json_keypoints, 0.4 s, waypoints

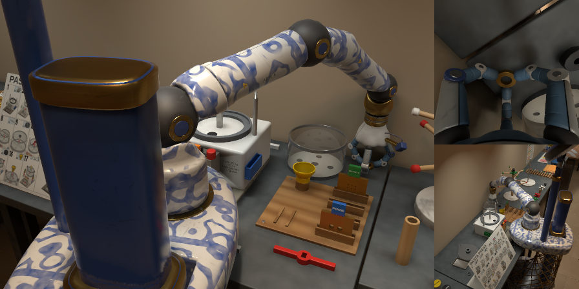R 519 -420 -2, 5 0 -100, -28 96 -2, 29, tips 0 -24 132, 19 11 130, -19 11 132. Base. Camera -589 -247 654, 85 20 -48, 23 -97 -2
{"arm": {"points": [513.0, -419.4, 118.0, 525.8, -443.3, -1.5, 512.2, -396.2, -2.3], "thumb": [0.0, -23.9, 131.6], "index": [18.9, 10.7, 130.4], "middle": [-19.1, 11.0, 131.8]}, "base": [0.0, 0.0, 0.000]}

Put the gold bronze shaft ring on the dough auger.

{"arm": {"points": [512.9, -419.7, 124.2, 523.8, -436.2, 4.6, 514.4, -403.5, 4.1], "thumb": [0.0, -21.9, 130.7], "index": [15.3, 9.1, 129.6], "middle": [-15.1, 7.9, 130.1]}, "base": [0.1, 0.0, 0.000]}
